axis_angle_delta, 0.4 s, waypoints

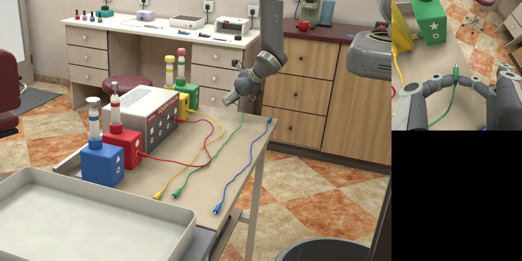R 567 -92 68, 57 -32 -76, -35 -93 13, 6, tips 0 -17 159, 30 102 174, 0 12 160, -30 94 177. Camera 77 1376 651, 36 -83 -42, -91 -42 5

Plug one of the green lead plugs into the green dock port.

position: 6.2 1.0 -1.5; rotation: 0.03 0.01 1.00 19.7; gripper: 0.0; thumb: 0.0 2.1 -1.5; index: 0.0 0.6 -0.4; middle: 0.0 -3.2 -2.5; ring: 0.0 0.1 0.0
